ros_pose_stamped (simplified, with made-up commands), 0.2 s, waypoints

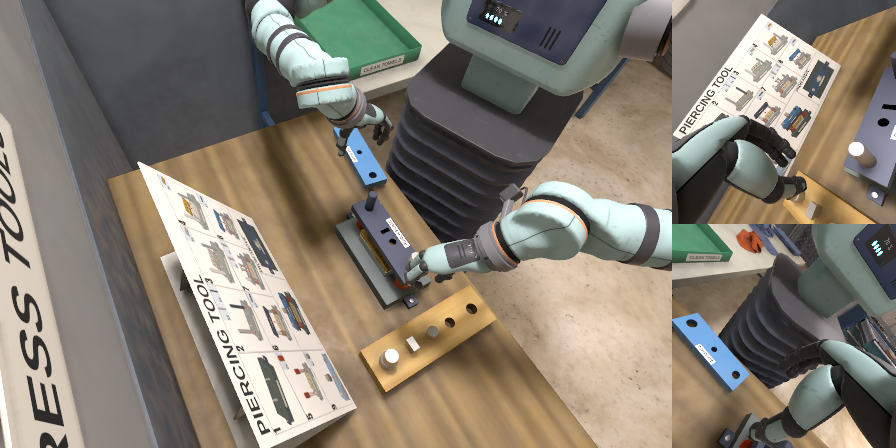R 323 -126 190, 0 0 -100, -91 41 0, 65, tips 13 1 104, 20 78 106, 5 78 105. L 475 109 188, -1 0 -100, -69 73 0, 21, tips 13 -22 105, 20 -56 106, 5 -56 105. Base. Camera 793 112 741, -47 -26 -85, -60 80 9
right_pose: {position: {x: 0.3228, y: -0.1263, z: 0.1904}, orientation: {x: -0.543, y: 0.839, z: -0.001, w: 0.000}}
right_gripper: {position: 0.0649}
right_thumb: {thumb_x: 0.0130, thumb_y: 0.0005, thumb_z: 0.1043}
right_index: {index_x: 0.0201, index_y: 0.0778, index_z: 0.1056}
right_middle: {middle_x: 0.0055, middle_y: 0.0782, middle_z: 0.1052}
left_pose: {position: {x: 0.4746, y: 0.1085, z: 0.1876}, orientation: {x: 0.370, y: -0.929, z: 0.000, w: 0.003}}
left_gripper: {position: 0.0213}
left_thumb: {thumb_x: 0.0128, thumb_y: -0.0224, thumb_z: 0.1047}
left_index: {index_x: 0.0198, index_y: -0.0563, index_z: 0.1055}
left_middle: {middle_x: 0.0052, middle_y: -0.0563, middle_z: 0.1054}
base: {forward: 0.0000, left: 0.0000, turn_left: 0.000}

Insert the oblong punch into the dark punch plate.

right_pose: {position: {x: 0.3220, y: -0.1265, z: 0.1910}, orientation: {x: -0.543, y: 0.840, z: -0.003, w: 0.000}}
right_gripper: {position: 0.0646}
right_thumb: {thumb_x: 0.0130, thumb_y: -0.0003, thumb_z: 0.1042}
right_index: {index_x: 0.0203, index_y: 0.0781, index_z: 0.1056}
right_middle: {middle_x: 0.0055, middle_y: 0.0780, middle_z: 0.1051}
left_pose: {position: {x: 0.5008, y: 0.1274, z: 0.1430}, orientation: {x: 0.465, y: -0.885, z: -0.001, w: 0.001}}
left_gripper: {position: 0.0215}
left_thumb: {thumb_x: 0.0128, thumb_y: -0.0226, thumb_z: 0.1043}
left_index: {index_x: 0.0197, index_y: -0.0566, index_z: 0.1050}
left_middle: {middle_x: 0.0052, middle_y: -0.0563, middle_z: 0.1056}
base: {forward: 0.0000, left: -0.0001, turn_left: 0.001}
